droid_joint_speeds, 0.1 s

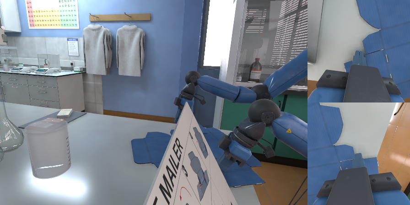R joints -7 38 69 5 -92 -17, 700 -120 841, 25 12 -96, 42 -91 0, 0. L joints 0 4 116 0 -95 0, 530 216 819, 42 0 -91, 0 -100 0, 0. Torso joints 593. Base. Camera 609 737 1167, 24 -93 -26, -97 -25 3

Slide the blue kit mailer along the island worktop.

[-0.01, 0.05, -0.28, 0.00, 0.23, -0.01, 1.00, 0.00, 0.00, -0.01, 0.00, 0.00, 0.00, 0.95, 0.000, 0.000, 0.000, 0.00]
